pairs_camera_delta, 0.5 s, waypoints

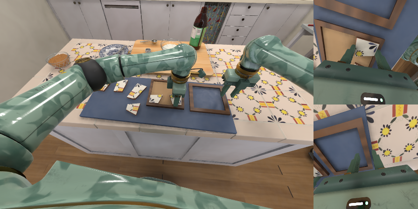R 325 -48 537, 0 58 81, 99 10 -7, 36. L 88 -30 546, 1 58 82, -8 81 -58, 59. Base. Head 11 54. Camera 1367, 0 -58 -81

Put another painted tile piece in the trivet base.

R: position x=+0 y=+0 z=+0 | L: position x=+0 y=+2 z=+1 grip=+15 | base forward=+0 left=+0 turn_left=+0.0 | head pan=-0.1 tilt=-0.1
